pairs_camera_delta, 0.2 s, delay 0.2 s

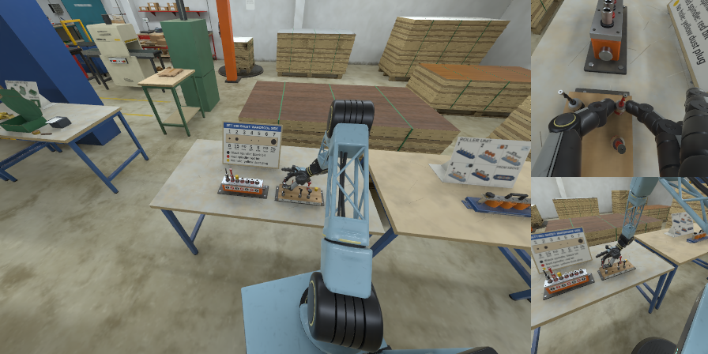R 127 44 1145, -71 40 59, 13 -74 66, 13, tips 0 -18 175, 30 109 170, 0 17 177, -30 108 169. Camera 908, 0 -71 -71

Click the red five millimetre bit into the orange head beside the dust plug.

position x=-36 y=-47 z=-47 rotation rx=-0.4 ry=+0.8 rz=+0.8 grip=-13 thumb thumb_x=+0 thumb_y=+23 thumb_z=-11 index index_x=+0 index_y=+0 index_z=+0 middle middle_x=+0 middle_y=-34 middle_z=-18 ring ring_x=+0 ring_y=-10 ring_z=+6
